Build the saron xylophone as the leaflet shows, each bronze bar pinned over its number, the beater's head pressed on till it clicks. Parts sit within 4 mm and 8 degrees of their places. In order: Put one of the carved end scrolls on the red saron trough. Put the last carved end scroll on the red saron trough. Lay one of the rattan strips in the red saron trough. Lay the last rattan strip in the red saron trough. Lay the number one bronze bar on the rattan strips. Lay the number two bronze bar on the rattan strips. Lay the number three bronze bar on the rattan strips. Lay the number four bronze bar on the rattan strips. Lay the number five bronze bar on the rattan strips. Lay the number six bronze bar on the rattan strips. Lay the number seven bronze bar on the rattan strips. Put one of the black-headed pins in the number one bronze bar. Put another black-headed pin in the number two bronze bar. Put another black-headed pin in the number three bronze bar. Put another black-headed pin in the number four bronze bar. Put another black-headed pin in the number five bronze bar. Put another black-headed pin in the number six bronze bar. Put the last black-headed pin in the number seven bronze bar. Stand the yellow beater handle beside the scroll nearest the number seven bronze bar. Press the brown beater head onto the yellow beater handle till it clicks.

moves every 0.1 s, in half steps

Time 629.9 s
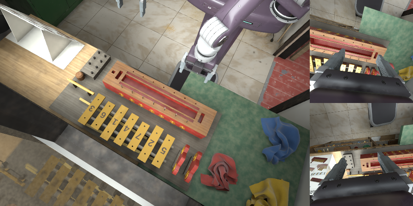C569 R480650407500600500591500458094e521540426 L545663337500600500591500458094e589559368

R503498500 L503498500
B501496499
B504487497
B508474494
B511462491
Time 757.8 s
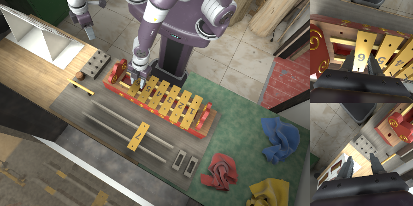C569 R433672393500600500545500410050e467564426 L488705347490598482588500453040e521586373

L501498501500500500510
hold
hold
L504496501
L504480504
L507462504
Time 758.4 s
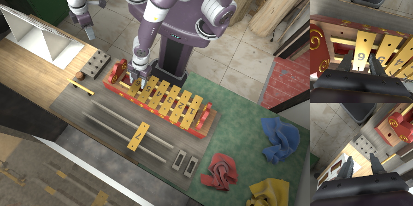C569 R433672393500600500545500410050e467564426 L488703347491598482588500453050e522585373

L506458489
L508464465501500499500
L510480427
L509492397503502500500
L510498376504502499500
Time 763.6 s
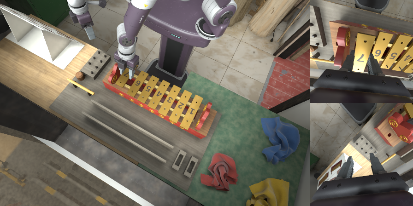C569 R433672393500600500545500410050e467565426 L475696354493599487588500452040e516581377

L503506503
hold
hold
hold
hold
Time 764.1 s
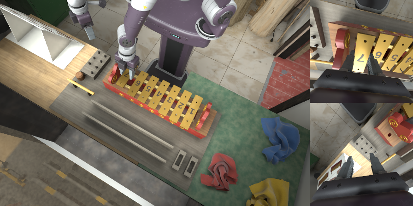C569 R433672393500600500545500410050e467565427 L475697355493599487588500452040e516582377

hold
L503504500500498500500
L503512500
L503518500
L501520501
L501520501
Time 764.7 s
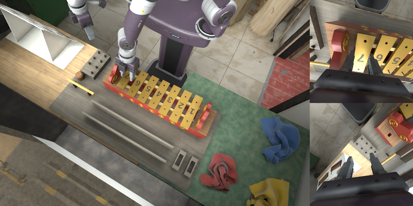C569 R433672393500600500545500410050e467565427 L475702354493599487588500453040e514585376

L503518500
hold
L501500501
hold
hold
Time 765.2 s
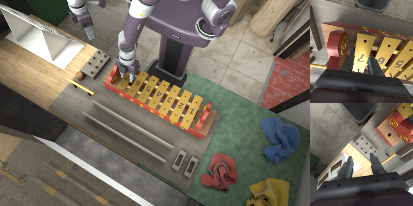C569 R433672393500600500545500410050e467565427 L475705354493599487588500453040e512587376

R503498500500500500474 L503498500500500500514
L503498500500500500510
hold
hold
L504496501
L504478504501500501500
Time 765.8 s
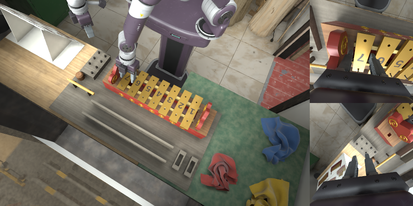C569 R433672392500600500545500410024e467565426 L475704354493599487588500453050e512587375

L510458504
L524452493
L544458477501502499500
L571468453
R503498500499498501500 L594476434501500499500
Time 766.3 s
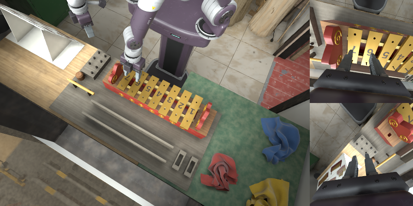C569 R433672393501600500545500410024e467565426 L484694349492599488588501452050e522578374

R501504496499490501500 L607480424
R499510490499478501500 L613480421
R495520483497460500500 L614480420500500497500
R493528479496446501500 L614480417
R492534472493436501500 L613480418
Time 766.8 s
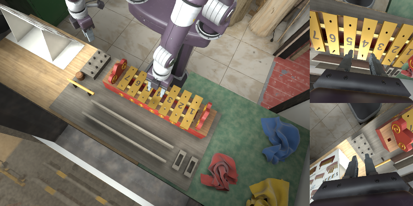C569 R432676389500600498567498426024e464567423 L512689328493599489588501452050e539572363

R492538469493430501500 L616480418500500497500
R492540469493426501500 L616480418
R492540469491426503500 L616480418
R491538467490426501500 L614480420500500497500
R489538469492426500500 L614480420
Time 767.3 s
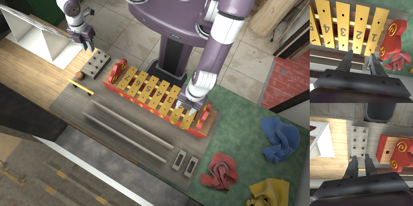C569 R429687380503600493598496483024e456574415 L541684306493599490588502452050e556572354

R489538469493426501500 L613480418
R492540469491426503500 L613478418
R493540470491426503500 L616478418501500496500
R492538472493428501500 L614480420
R492534474493436501500 L604482427
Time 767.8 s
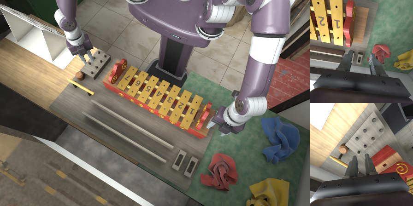C569 R426698372508599491587497549024e450584407 L571679285494599492587502452050e571578344

R492532477493444501500 L592484433
R493536484494458500500 L576486446
R496542490497472500500 L560488458
R497536497497486500500 L543490472
R499524501 L527494482
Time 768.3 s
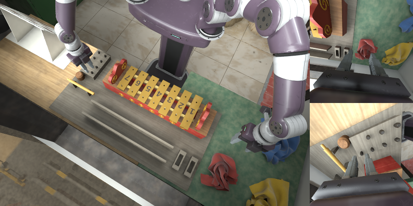C569 R425708367512599491565499576024e445594402 L589676271494599492587501452050e580586336

R500512503499500501500 L513496493
hold
hold
R499498501
hold
hold
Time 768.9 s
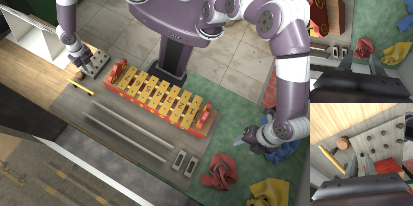C569 R425710367511599491565500576024e445595401 L590676270495599491588500452050e580587336

hold
hold
hold
L499496501
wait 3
R503512500
R506526500e490518484 Le499504499
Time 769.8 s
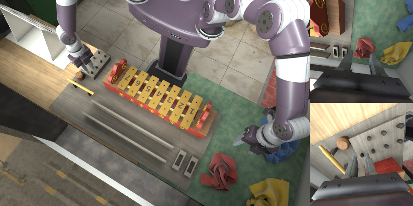C569 R425711367511599490565500576024e444596401 L590676270495599491588500452050e580587336

R506530500
R506522500
R504512501
hold
hold
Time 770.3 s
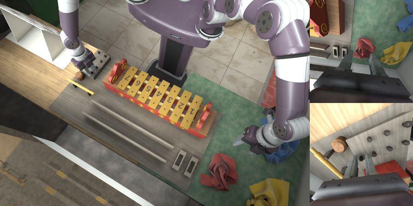C569 R426716367511599491565500576024e443599398 L590676270495599491588500452050e580587336

hold
hold
hold
R499498501
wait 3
R499498501500500500476
hold
hold
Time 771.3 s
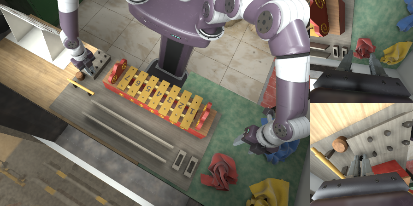C569 R426716367511599491565500576011e443599398 L590676270495599491588500452050e580587336

hold
R500488503
R500470503
R503452506
R507442513
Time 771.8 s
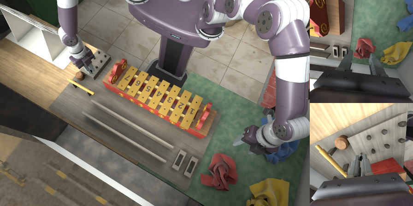C569 R426710367511599490565500576011e445594400 L590676270495599491588500452050e580587336

R518434533
R530426557
R551424570
R570426569
R593444549 L500498503
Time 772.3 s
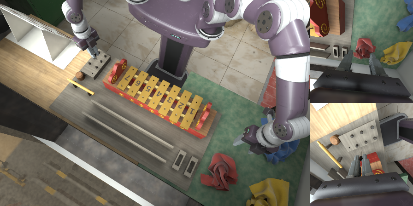C569 R437692380510599489566501575011e457576414 L590676270495599491588500452050e580587336

R616470522501502496500
R630490496501504496500
R633496485500504497500
R632496475497506497500
R628496462497508497500
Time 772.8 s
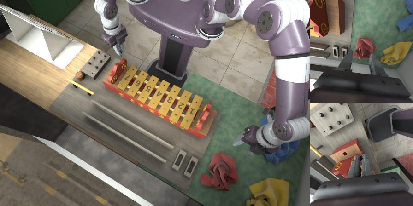C569 R469688379509599490568501573011e475570417 L590676270495599491588500452050e580587336

R622498448499508496500
R618500435499510496500
R617500428499512496500
R616498427500512497500
R616498427500510497500
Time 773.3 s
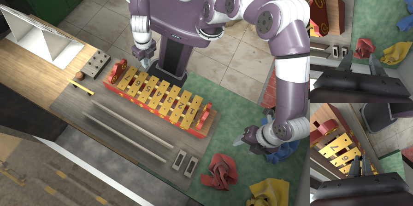C569 R500688361508599489575501566011e490572404 L590676270495599491588500452050e580587336

R616500427499510496500
R616500427497510497500
R616500427499510499500
R616502427499510499500
R616502427497510497500
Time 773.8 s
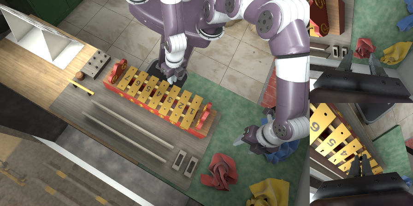C569 R530688342507599489581501559011e507581393 L590676270495599491588500452050e580587336

R609502431497510497500
R599500438497510497500
R583500447499508499500
R569502459499506499500
R550504471
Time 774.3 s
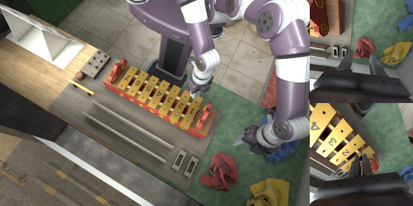C569 R554688326507599488585501552011e519596385 L590676270495599491588500452050e580587336

R529510483497502497500
R513510493
hold
R501498501500500500500
hold
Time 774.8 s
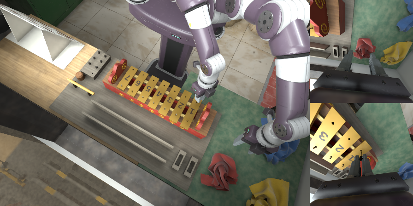C569 R558690323508599487586500551011e522600383 L590676270495599491588500452050e580587336

hold
hold
R499504504499500499500
R499508504497500497500
R500510503496500499500
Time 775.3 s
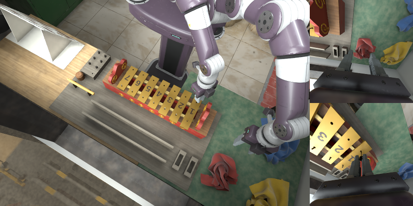C569 R558691323509599486586500551011e522600383 L590676270495599491588500452050e580587336

R499512501
R499516501
R500520503
R500524503
R500526503
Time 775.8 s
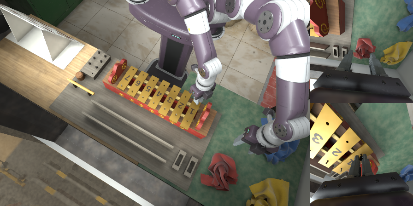C569 R558696323508599485586500551011e522603382 L590676270495599491588500452050e580587336

R499524501499500499500
R497520503
R497510503
hold
hold
R499504504501500501514
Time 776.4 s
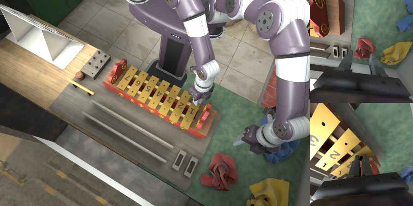C569 R558700323509598485586500551011e522605382 L590676270495599491588500452050e580587336

hold
R499502501500500500500
hold
R499488504
R497468508
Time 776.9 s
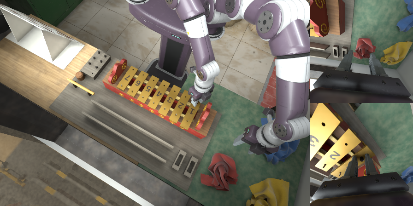C569 R558700323509599485586500551025e522605382 L590676270495599491588500452050e580587336

R493448510
R486438511
R466448522501498501500
R436470540503494503500
R409486555503492503500
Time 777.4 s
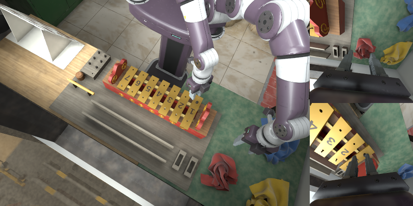C569 R550688328509599486585500553025e517593387 L590676270495599491588501452050e580587336

R390492565503490503500
R380494572506490503500
R377494575506490503500
R377494572504490504500
R377496572504488504500
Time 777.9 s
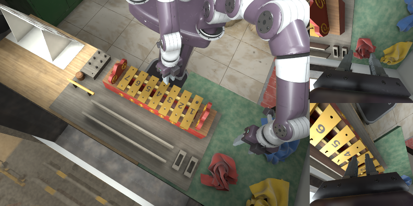C569 R520687345508599489580500560025e501578396 L590676270495599491588501452050e580587336

R379496573506488506500
R379494573506490506500
R377494572504490504500
R379496573504490504500
R377500575506488506500
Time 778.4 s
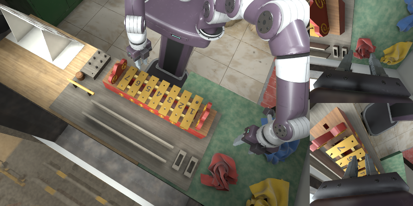C569 R489686364507599492573500568025e485570406 L590676270495599491588501452050e580587336

R377506575506486506500
R379516567506488506500
R376526556506490506500
R375538535503492506500
R374550511
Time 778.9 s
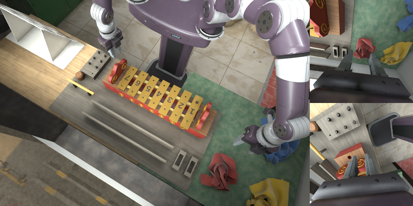C569 R457691379506600496566499575025e468572410 L590676270495599491588500452050e580587336

R380554494501498504500
R390552490
R411548492
R439550495
R465544498
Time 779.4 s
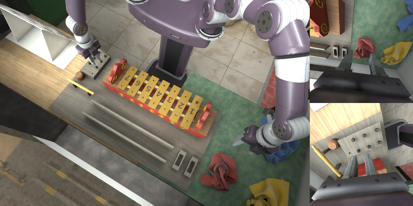C569 R432705377505600497565499576025e450586403 L590676270495599491588500452050e580587336

R483534500
R493522501
hold
hold
hold
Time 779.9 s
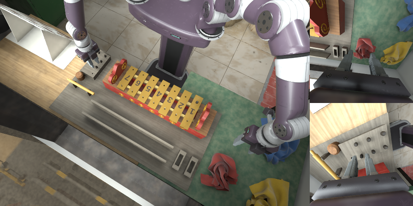C569 R430710377504600497565500576025e447590401 L590676270495599491588500452050e580587336

hold
hold
R501514499
R504528496
R506532497
R504524499
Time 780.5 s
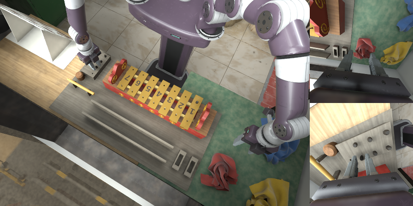C569 R431715376504600497565500576025e446593399 L590676270495599491588500452050e580587336

R503512500
hold
hold
hold
R500498503500500500475
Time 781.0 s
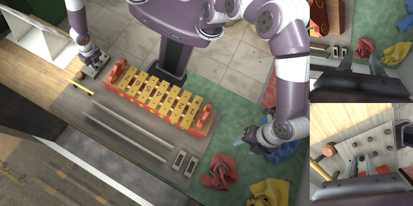C569 R431716375504600497565500576024e446595398 L590676270495599491588500452050e580587336

hold
hold
hold
R499496501
R499480501
R499462501
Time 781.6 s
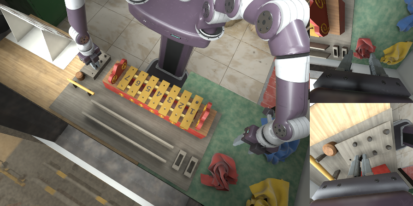C569 R431714375504600497565500576011e447594399 L590676270495599491588500452050e580587336

R503446506
R508434514
R522422534
R536414551
R559420549501502499500
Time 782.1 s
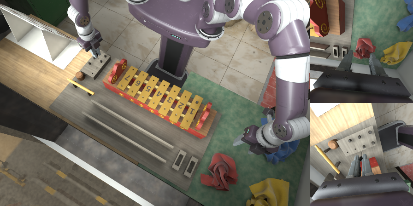C569 R437695383503600496565501576011e455578409 L590676270495599491588500452050e580587336

R583434534501504499500
R606462509501506499500
R620484486501506496500
R628496474501508496500
R628498468500508497500
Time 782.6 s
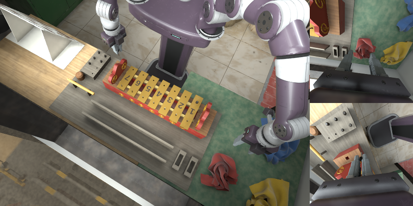C569 R466688380502600497570501571011e473569414 L590676270495599491588500452050e580587336

R624498461499510496500
R620500451499512496500
R615500438499512496500
R613502430499512496500
R610502427499512496500
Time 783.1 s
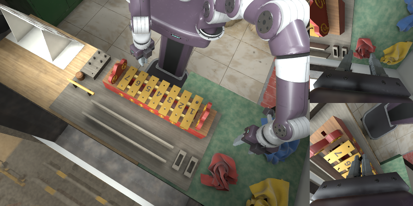C569 R496688365502600497577501564011e489571405 L590676270495599491588500452050e580587336

R610502427497514497500
R610500427497514497500
R610502427500514497500
R610502427500512497500
R606502428497512497500
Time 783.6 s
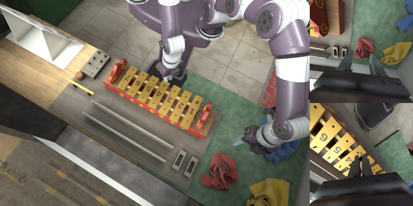C569 R525689344502600497584500554011e504581393 L590676270495599491588500452050e580587336

R596502435497512497500
R586502445499512499500
R570500454499508499500
R554502464497506497500
R536506476497504497500
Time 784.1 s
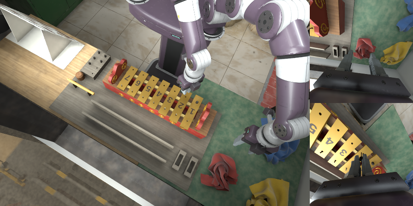C569 R543689331502600496588500547011e515593386 L590676270495599491588500452050e580587336

R520510489
hold
hold
hold
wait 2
R499502501497502500500
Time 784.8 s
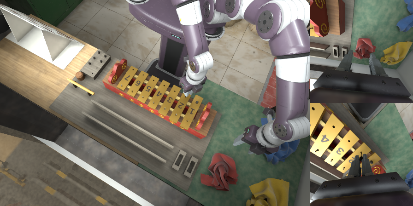C569 R545691330503600496588500547011e516595384 L590676270495599491588500452050e580587336

R499504501496502499500
R500508503
R500512503
R500518503
R500522503
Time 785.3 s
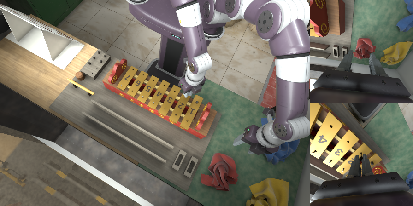C569 R545694330503600494589500546011e517597384 L590676270495599491588500452050e580587336

R500524503
R500524503
R499522501
R497518503
R499510504
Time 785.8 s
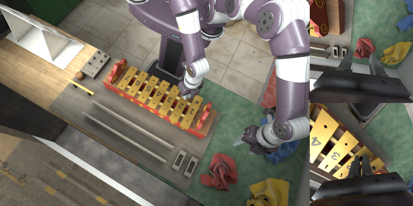C569 R545700330503600494589500546011e517600382 L590676270495599491588500452050e580587336

R500502503
hold
hold
R500500503500500500514
hold
